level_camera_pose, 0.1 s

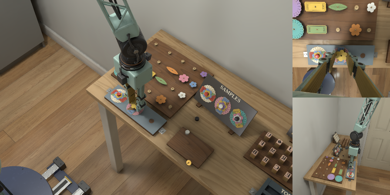R -54 1128 788, 1 100 0, 65 0 -76, 39. Base. Camera 1185, -1 81 58, 100 1 0
R487782447501600500565500424039 B500500500

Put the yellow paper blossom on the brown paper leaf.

R486783446500600500568500427036
